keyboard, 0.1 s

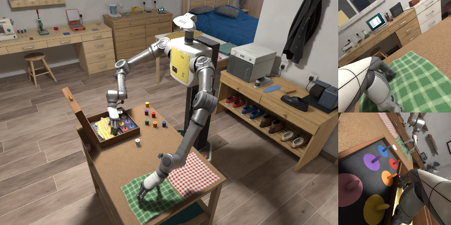R -373 1029 1202, -28 94 -20, 47 -5 -88, 104, tips 9 -10 133, 25 113 134, 7 112 135, -12 113 131. L -83 1039 701, -6 100 5, 84 2 54, 92, tips 10 5 134, 24 -103 138, 6 -106 135, -11 -103 131. Base. Camera 1054, 1 59 81, 100 -2 0

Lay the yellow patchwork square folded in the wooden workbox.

L> x42 thumb 1 -10 0 index -1 6 1 middle 0 3 0
